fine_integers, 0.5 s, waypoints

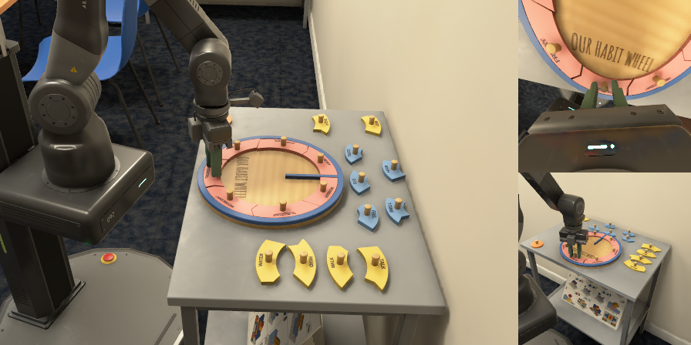R 357 48 36, 0 0 -100, 64 -77 0, 25. Camera 747 -783 681, -27 77 -59, 94 34 2
35731,4780,3648,29513,10704,-20,2531

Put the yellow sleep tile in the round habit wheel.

36704,6732,6691,29584,10507,8,2531
